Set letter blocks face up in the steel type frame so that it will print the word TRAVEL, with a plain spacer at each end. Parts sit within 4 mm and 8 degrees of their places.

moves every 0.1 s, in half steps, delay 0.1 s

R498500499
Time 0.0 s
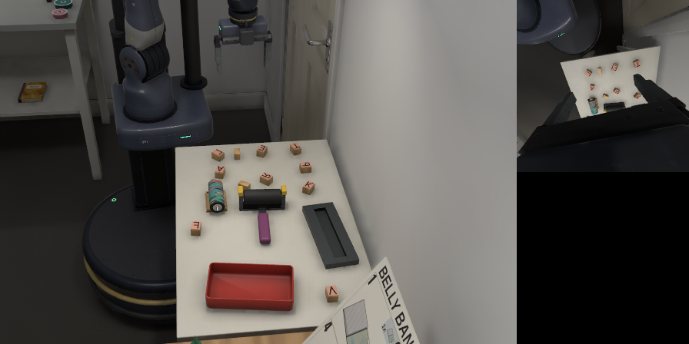C538 R491687589500600499597500526110e422616637

B500499502
B501496506
B503491512
B504487518
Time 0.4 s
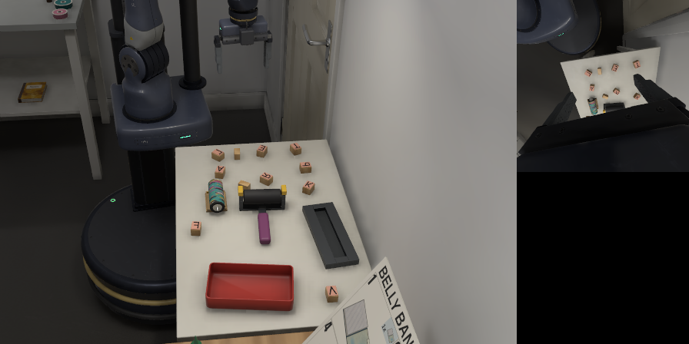C538 R490687590500600499596500528110e421616636

R496498499 B505483523
B506478529
B508474536
B509470541
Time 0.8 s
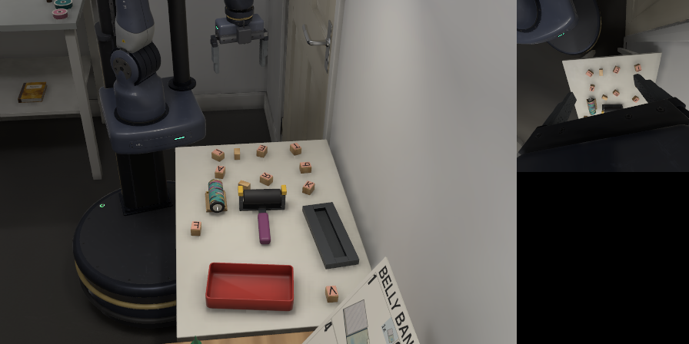C538 R488687591500600499594500534110e416616633

B510467546
B512464551
B513461555
B514457559
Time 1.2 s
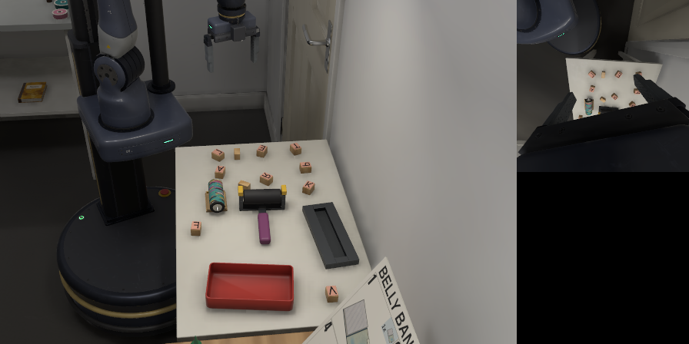C538 R483687594500600499588500548110e407616625

B515454565
B517451569
B517449571
B518447574
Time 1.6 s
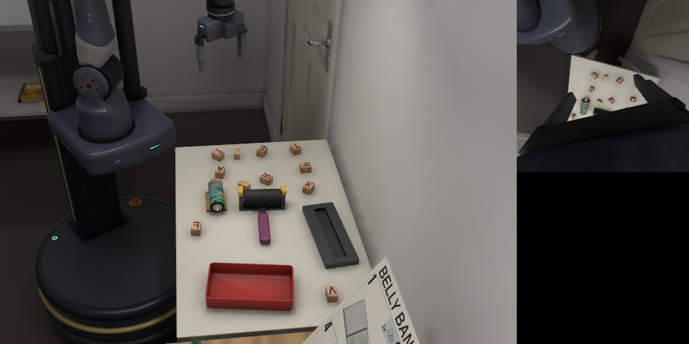C538 R475687596500600499575500567110e392616607

B519445578
B519445578
B520443581
B521441582
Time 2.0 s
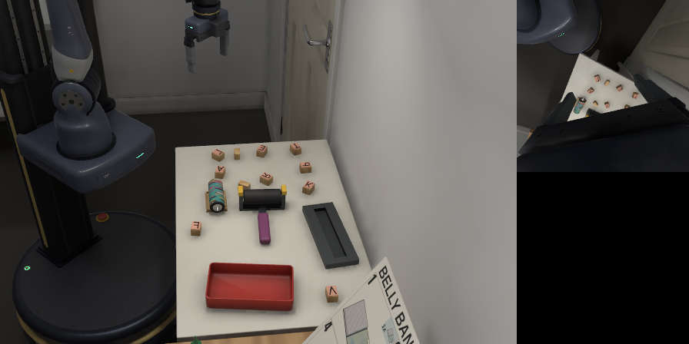C538 R467687597501600499559500581110e385616593

B521440583
B521440584
B521441584
B521441583
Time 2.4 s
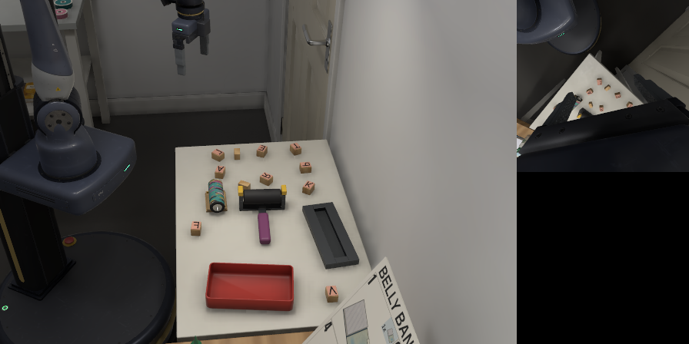C538 R456687595501600500533500594110e379616565

B521442582
B521441583
B519444580
B519444579
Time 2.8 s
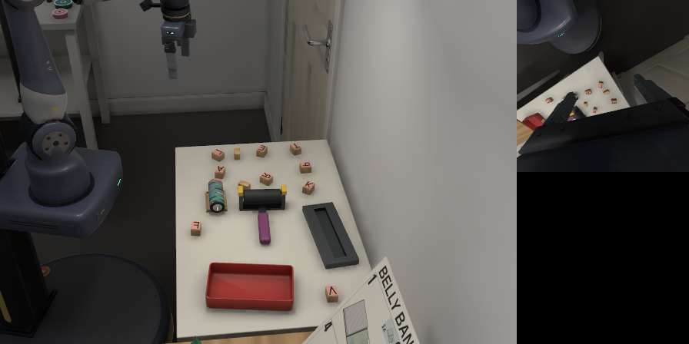C538 R449687591501600500512500599110e380616548

B519446575
B518448573
B517450570
B516453566
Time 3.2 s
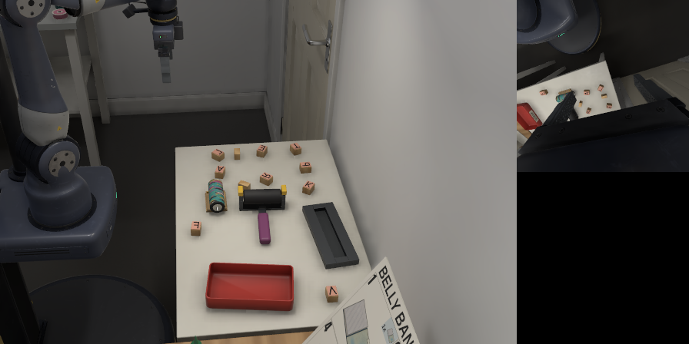C538 R443687586501600500489500599110e385616527

B515455563
B514458559
B512462554
B511466548
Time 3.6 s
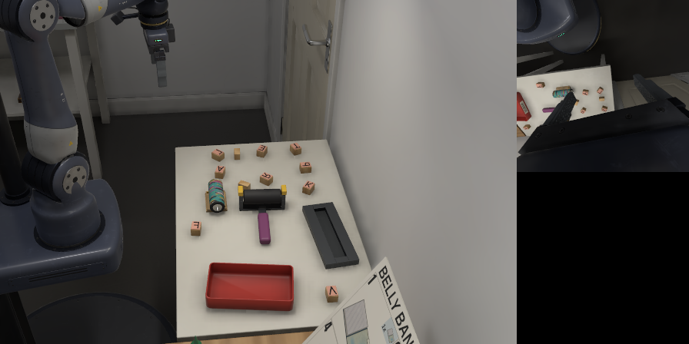C538 R438687581501600500470500595110e393616512

B510469543
B509472539
B507476533
B505480527
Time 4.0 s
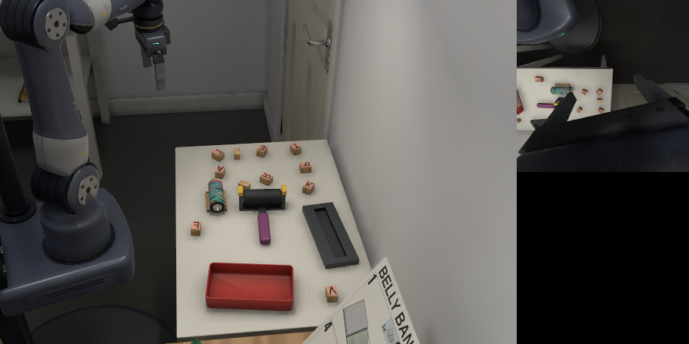C538 R436687576501600500457500590110e402616500

B504485521
B503489516
B502493510
hold
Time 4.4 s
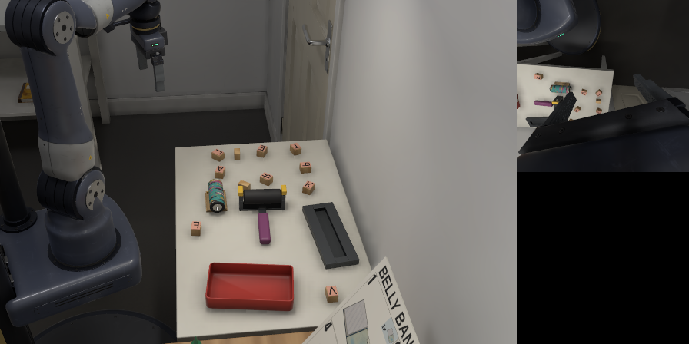C538 R435687575501600500453500588110e404616497

hold
hold
R523512500500502500497
R549526503499504502477
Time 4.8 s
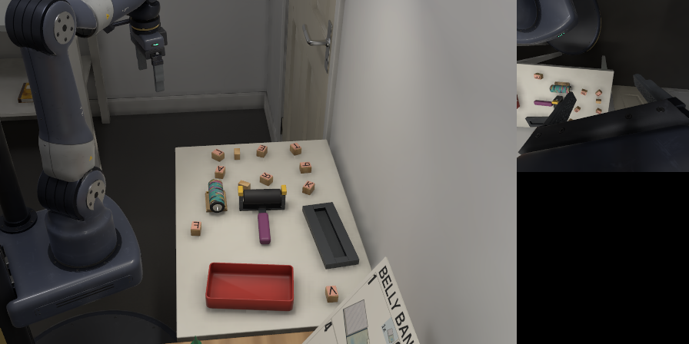C538 R435687575501600500452500588110e405616497

R577542506499510502500
R599552508500518500468
R611560509501522498500
R611560509501520498466
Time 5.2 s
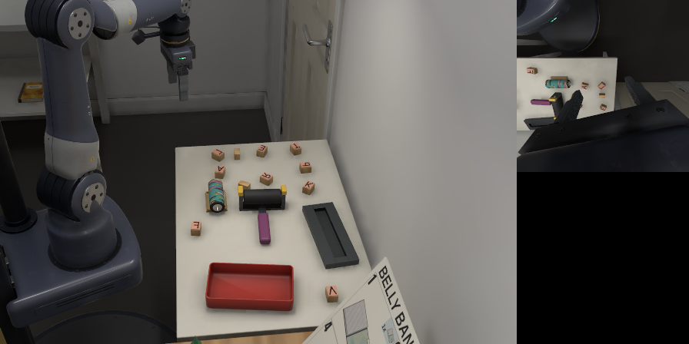C538 R453697576499600500462500592077e410617505

R614560508501520498500
R610562507501522498476
R599574508501522498500
R581590507501522498500
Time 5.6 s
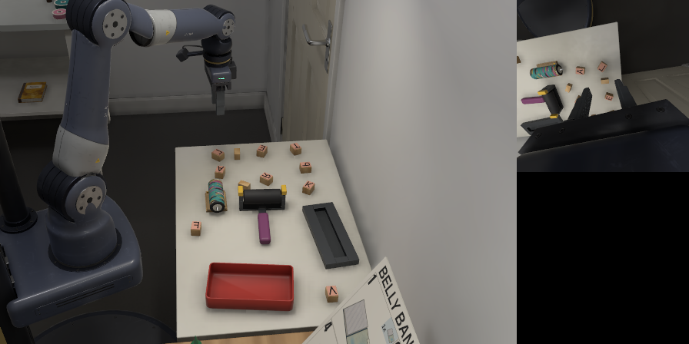C538 R477711578499600500477500597041e424622518

R549606503501522498500
R519610499501520498500
R502588499501514498500
R499558498
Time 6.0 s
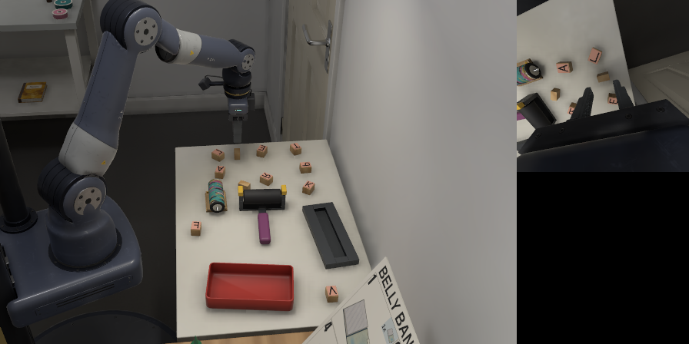C538 R487734579499600499492501600040e437630528

R498526499502502499500
hold
R499498498500500500500
R499498498
R499500498
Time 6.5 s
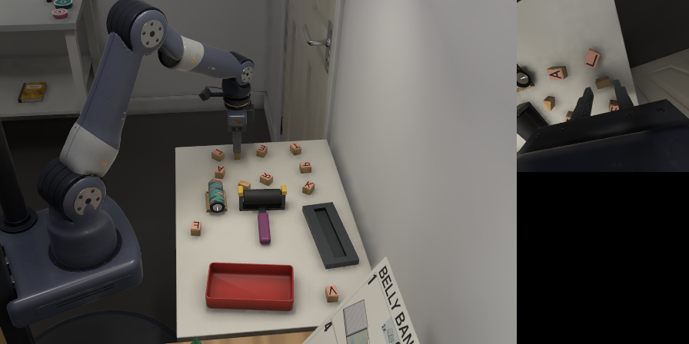C538 R487740579500600500494500600040e439632530

R498512499
R498522499
R500522500
R501518498
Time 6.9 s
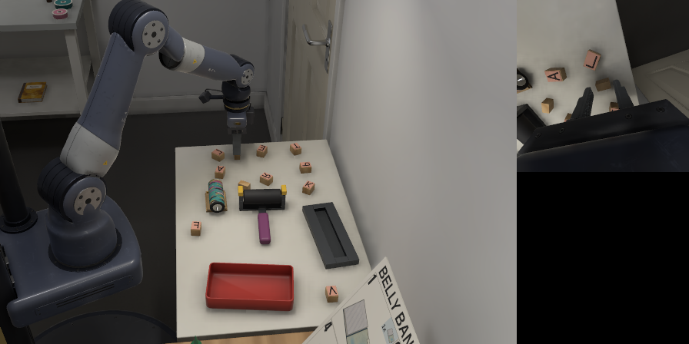C538 R486742579500600500494500600040e440633531

R499510498
R499504498500502500476
hold
R501502498
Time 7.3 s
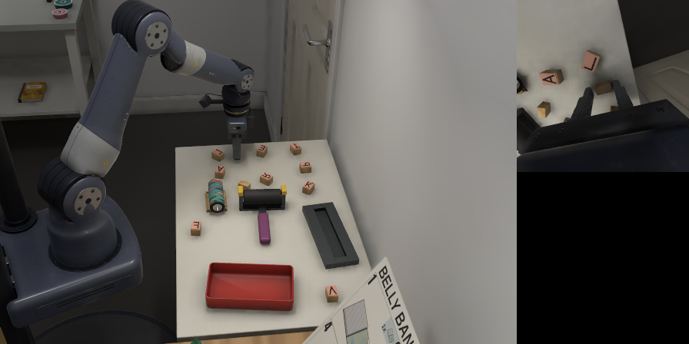C538 R486745579500600500494500600034e441634532

hold
hold
R500476500500496500500
R501450498500492500500
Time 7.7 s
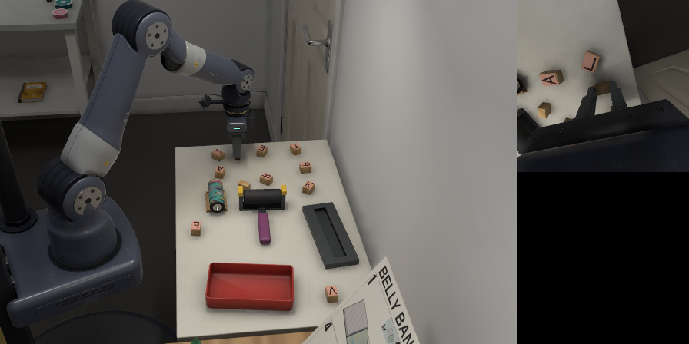C538 R486745579500600500495500600027e441634532

R502416494500478500500
R509400484498464499500
R529418454496458499500
R549452424496456499500
